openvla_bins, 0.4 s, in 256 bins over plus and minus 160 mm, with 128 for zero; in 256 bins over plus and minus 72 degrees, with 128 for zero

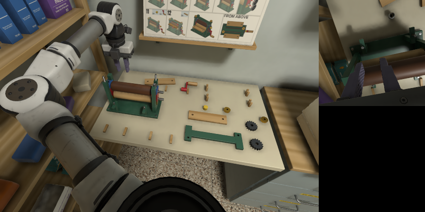R -159 -166 691, 2 62 78, 98 13 -13, 29. Base. Head 10 50. Camera 605, 0 -65 -76

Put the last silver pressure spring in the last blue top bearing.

124 137 204 145 131 126 66 128 128 128 128 128
